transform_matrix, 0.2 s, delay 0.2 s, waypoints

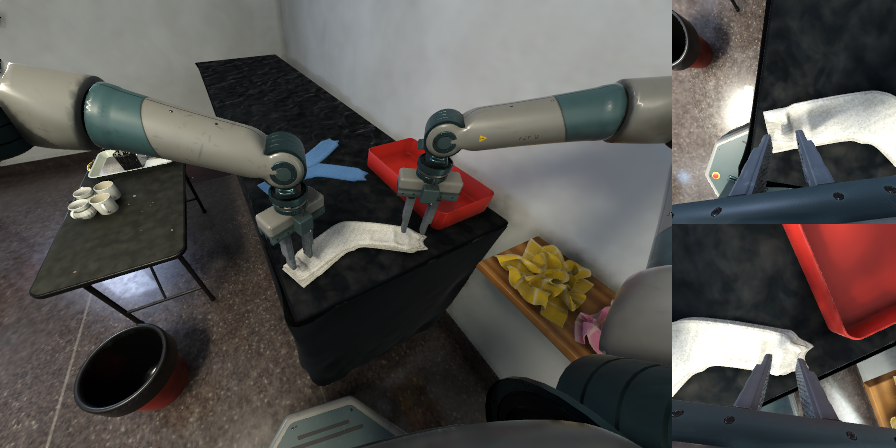R 506 -329 57, 0 0 -100, -39 -92 0, 37. L 484 -24 59, 0 1 -100, 50 -87 0, 37. Base. Head -14 46. Camera 133 -22 524, 67 -17 -72, -25 -97 0
right matrix: 0.919 -0.394 -0.003 0.506 -0.394 -0.919 -0.002 -0.329 -0.002 0.003 -1.000 0.057; gripper: 0.037
left matrix: 0.866 0.501 -0.001 0.484 0.501 -0.866 0.005 -0.024 0.002 -0.005 -1.000 0.059; gripper: 0.037
base: 0.000 0.000 0.000
head: -0.251 0.798

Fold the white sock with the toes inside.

right matrix: 0.914 -0.406 -0.003 0.499 -0.406 -0.914 0.005 -0.344 -0.005 -0.003 -1.000 0.041; gripper: 0.042
left matrix: 0.872 0.490 0.003 0.474 0.490 -0.872 0.006 0.006 0.006 -0.004 -1.000 0.072; gripper: 0.040
head: -0.248 0.795
